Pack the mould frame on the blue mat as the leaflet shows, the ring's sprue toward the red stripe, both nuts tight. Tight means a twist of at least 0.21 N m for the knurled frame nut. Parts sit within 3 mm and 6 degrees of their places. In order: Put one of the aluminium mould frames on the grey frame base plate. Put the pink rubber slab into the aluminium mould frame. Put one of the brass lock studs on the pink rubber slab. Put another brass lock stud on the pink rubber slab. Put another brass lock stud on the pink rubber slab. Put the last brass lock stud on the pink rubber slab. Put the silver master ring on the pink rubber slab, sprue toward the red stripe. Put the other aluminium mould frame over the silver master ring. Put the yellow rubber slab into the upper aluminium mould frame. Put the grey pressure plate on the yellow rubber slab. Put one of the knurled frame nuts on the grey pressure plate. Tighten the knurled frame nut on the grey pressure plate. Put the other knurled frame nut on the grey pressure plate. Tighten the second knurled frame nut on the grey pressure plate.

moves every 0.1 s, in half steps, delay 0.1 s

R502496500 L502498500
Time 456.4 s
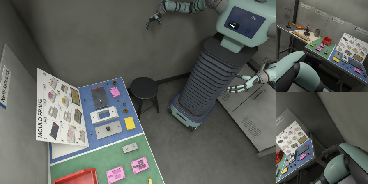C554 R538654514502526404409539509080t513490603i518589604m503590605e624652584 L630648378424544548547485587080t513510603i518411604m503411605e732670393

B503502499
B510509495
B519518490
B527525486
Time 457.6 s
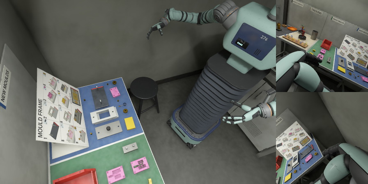C554 R537654480489527404411539522080t513490603i518589604m503590605e632652542 L610648333432544558558485580080t513510603i518411604m503411605e714670338

B524522488
B515514492
B506506496
B506502497
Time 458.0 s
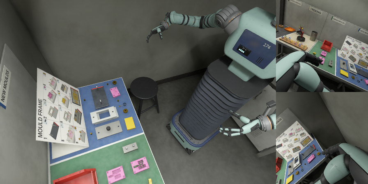C554 R536654472486527405411539525080t513490603i518589604m503590605e633651529 L604648322434544561561485578080t513510603i518411604m503411605e708670321

B514502495
B524503491
B534504486
B543506483
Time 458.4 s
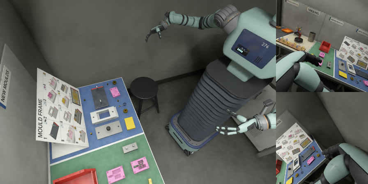C554 R533654472483526405412539526080t513490603i518589604m503590605e631652525 L598647321435544561563486577080t513510603i518411604m503411605e701670317

B551507480
B557508477
B561508475
B563508474
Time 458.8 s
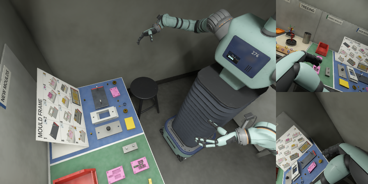C554 R518654464477526406414539532080t513490603i518589604m503590605e620651513 L573648309439544566567485572080t513510603i518411604m503411605e678670300

B565508474
B566508474
B564508475
B560508476
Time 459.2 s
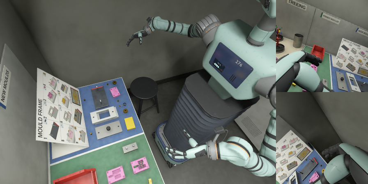C554 R500654457470526408417539539080t513490603i518589604m503590605e606652497 L542648298445544571573485567080t513510603i518411604m503411605e647670281

B555507478
R506496502 B548506480
B541506483
B532505487
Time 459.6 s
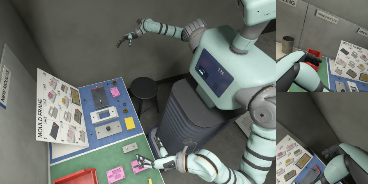C554 R484654453464527411420540544080t513490603i518589604m503590605e593651486 L516648291450544574577485562080t513510603i518411604m503411605e619670267

B522503491
B512502495
hold
hold
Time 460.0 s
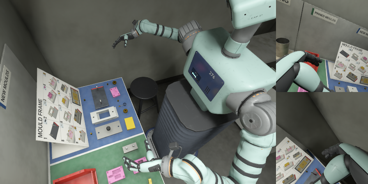C554 R479654451462527412421540546080t513490603i518589604m503590605e588651480 L506648289451544575579485560080t513510603i518411604m503411605e607670261

hold
hold
hold
hold
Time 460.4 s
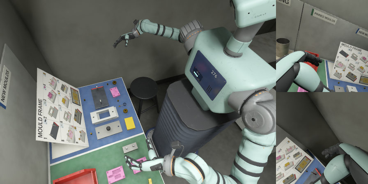C554 R480654452462526411420539546080t513490603i518589604m503590605e587652480 L508648290451544575579485560080t513510603i518411604m503411605e606670261

hold
hold
hold
R502500500e501492508 L502502500e505496488
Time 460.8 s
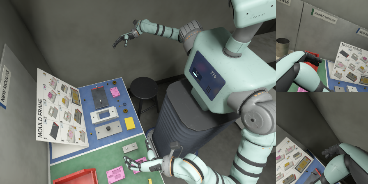C554 R480654452462526411421539546080t513490603i518589604m503590605e587652480 L507648290451544575579485560080t513510603i518411604m503411605e606670261

R500514498e507478522 L500516498e512490465
R500532498e506478528 L500532498e515494449
R500544498e504488524 L500544498e513502451
R500548498e503498518 L500550498e511508459
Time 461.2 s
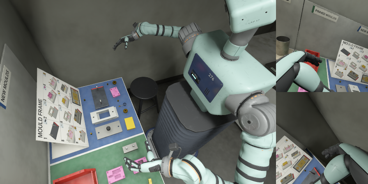C554 R480660452462527411421539546080t513490603i518589604m503590605e588648484 L507654290451544575579485560080t513510603i518411604m503411605e609668255

R500544498e501504512 L500546498e508510464
R502538500500500500500e499506510 L502538498e504510466
R502524500e499504508 L502522500e496506466
R502506500e500496506 Le496494472
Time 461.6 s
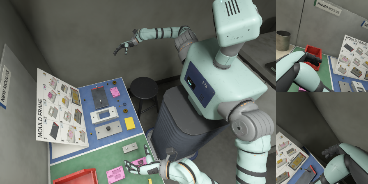C554 R480670452462527412421540546080t513490603i518589604m503590605e589649487 L507664290451544575579485560080t513510603i518411604m503411605e611671247

Re502492504 L502496500
hold
hold
hold
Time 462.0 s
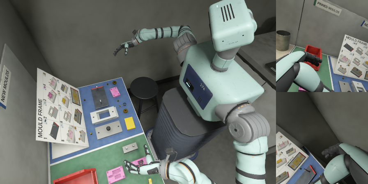C554 R480670452462527411421540546080t513490603i518589604m503590605e588648488 L507664290451544575579485560080t513510603i518411604m503411605e610670243

R497504480506504498500
R493514455514506495500e479472515
R491522425523508491500e466524500
R484526405529512492500e445580480 L502498498
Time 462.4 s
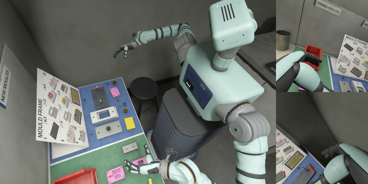C554 R479673445461534415423538551080t513490603i518589604m503590605e586645490 L507664290451544575579485560080t513510603i518411604m503411605e610670243

R478530398535516490500e417592475
R477532394535518488500e386578471
R477530394535518486500e362568457
R477530396535518484500e359594415
